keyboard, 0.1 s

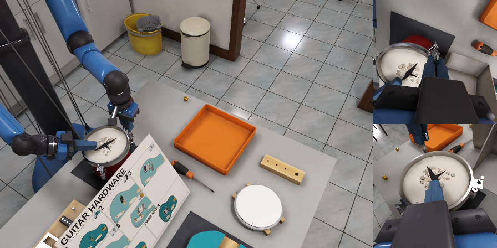R -372 946 668, 86 44 27, 30 0 -95, 0. L -244 915 729, -1 100 0, 92 1 -39, 8. Base. Camera 1100, -3 78 63, 100 3 0

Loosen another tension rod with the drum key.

L> q10 x8
